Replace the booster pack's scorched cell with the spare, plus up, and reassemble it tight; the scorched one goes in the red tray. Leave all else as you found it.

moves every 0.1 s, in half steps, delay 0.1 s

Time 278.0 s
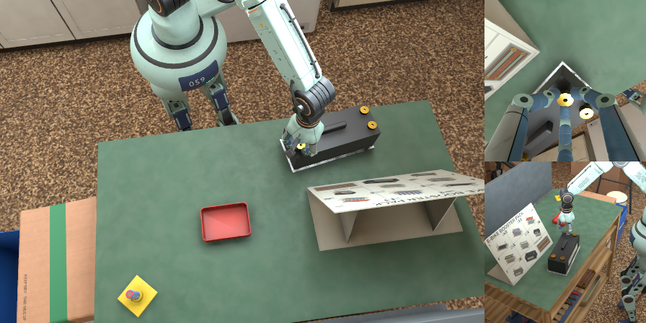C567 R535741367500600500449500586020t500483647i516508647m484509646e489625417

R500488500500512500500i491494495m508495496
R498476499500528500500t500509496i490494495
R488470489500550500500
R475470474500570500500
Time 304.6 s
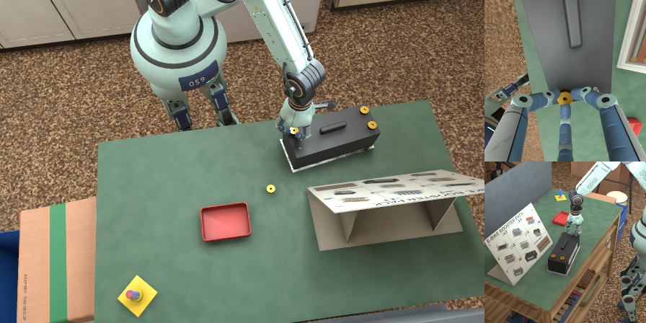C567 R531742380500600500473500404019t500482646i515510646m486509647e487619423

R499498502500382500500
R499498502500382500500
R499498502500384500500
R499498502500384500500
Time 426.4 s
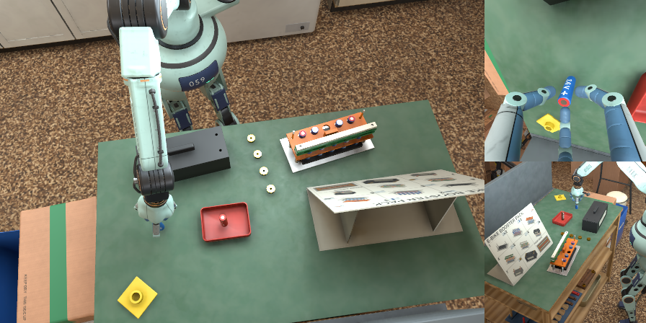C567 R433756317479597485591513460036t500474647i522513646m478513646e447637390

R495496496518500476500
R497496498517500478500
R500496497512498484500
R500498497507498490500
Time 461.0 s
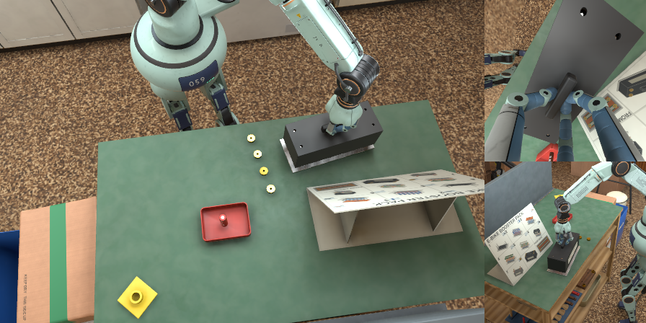C567 R561739380500600501529501404007t500478646i506503646m496504645e502631422

R501496496
R500502497
R500506500
R500506500
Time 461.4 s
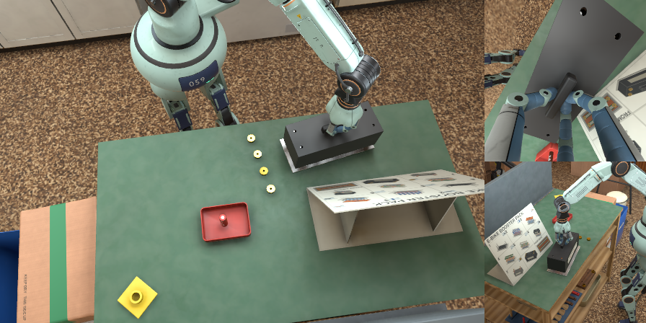C567 R562739379500600501529500404007t500478646i506503645m496504645e502632422

hold
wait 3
R500498500
R500492500
R499492504
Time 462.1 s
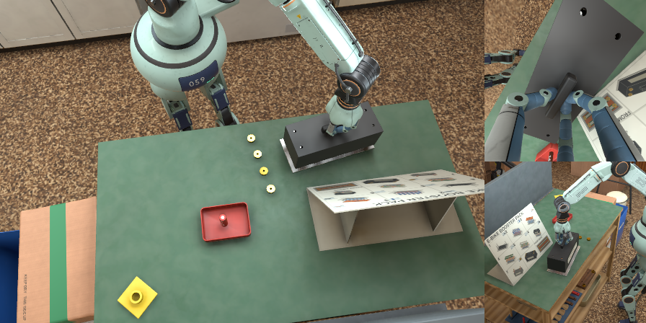C567 R562739379500600501529501404007t500478646i506503646m496504645e502631422

R497496508
R498504506
R500508503
R500506500
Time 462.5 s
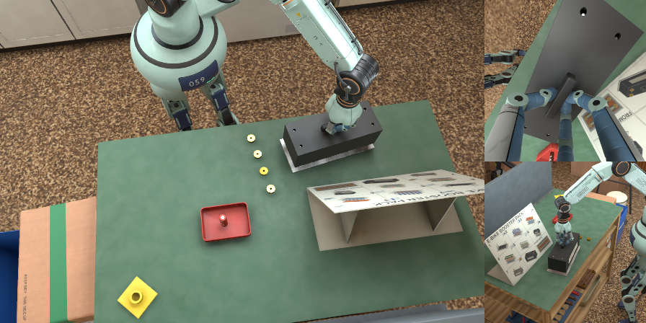C567 R561740380500600500529500404007t500478646i506504645m496504645e502631423

hold
hold
hold
hold
R500502500
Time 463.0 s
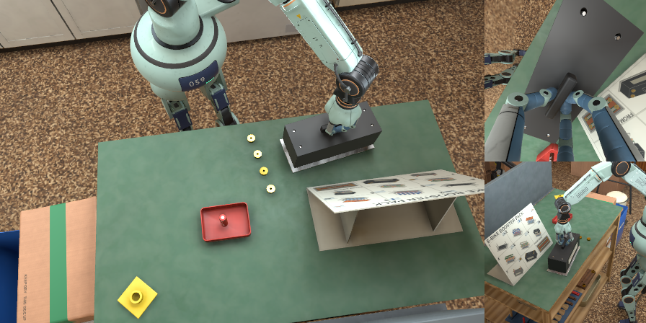C567 R561740380500600501529501404007t500478646i506504646m496504645e502631422

R500508500
R500510500
R500508500
R500504500
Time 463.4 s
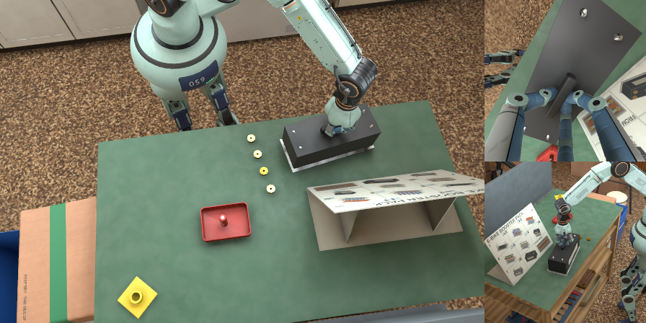C567 R561742380500600501529501404007t500478646i506504646m496504645e502632422

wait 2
R499500502t500519491i477487482m522486482
Rt500507498i492495495m508495495
R500500500t500499500i501500500m499500500
Rt500497500i503501500m497501500
Rt500495500i504502500m496502500
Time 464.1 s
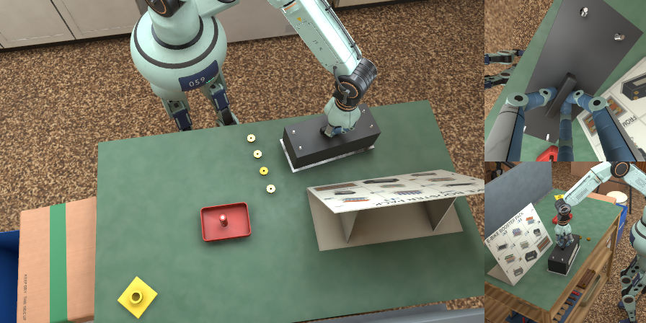C567 R561743380500600500529500404010t500476646i507504646m495504646e503632422

Rt500489500i515509500m483509500
Ri517510500m481510500
Rt500496500i513507500m485508500
Rt500504500m493503501
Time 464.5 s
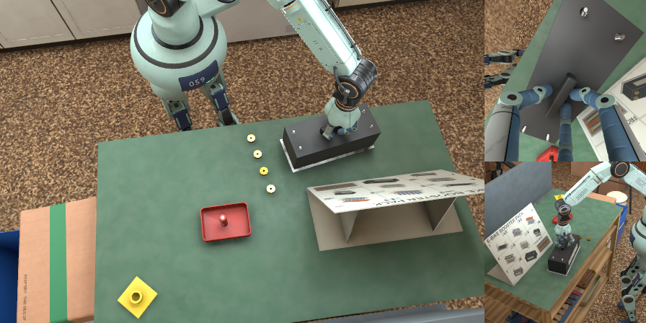C567 R561743380500600501529501404039t500465646i520512646m480512646e503633422

Rt500507500i502501501
hold
hold
Rm501500500
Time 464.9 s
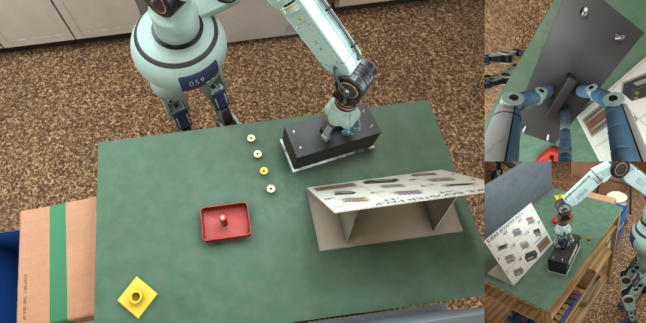C567 R561743380500600501529501404041t500471646i524514647m475514647e503633422

hold
R500496500
R500484500
R500470500
R497458498500496500500
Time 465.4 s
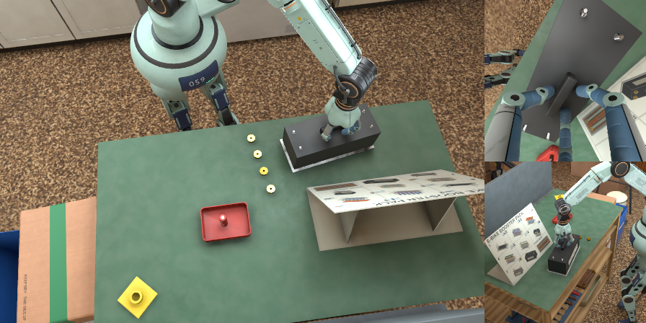C567 R561742380500600501529501404040t500472646i524514647m476514647e502632422

R490454493500490500500
R469470475500484500500
R445488457500480500500
R419498438500474500500
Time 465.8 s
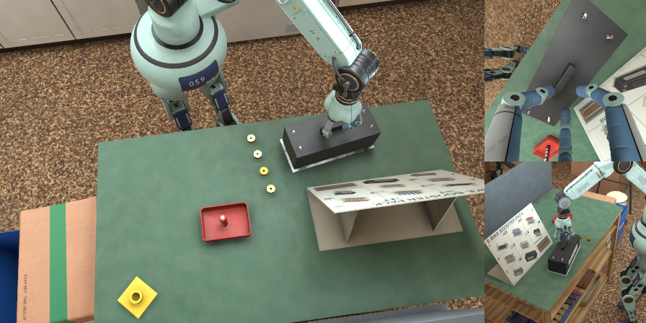C567 R556733376500600500537500407040t500472646i524514647m476514647e496627422

R402500424499470502500
R395500417499468502500
R396500418500468500500
R397510421500466500500
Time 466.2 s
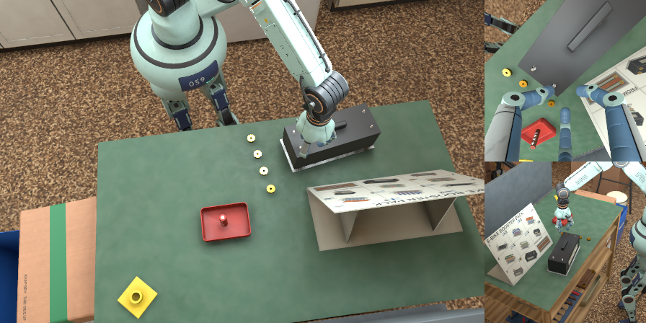C567 R538733362500600500555500417040t500472646i524514647m476514647e488625416

R403522426499464502500
R426552442499464502500
R451582461497464500500
R477600480497468500500
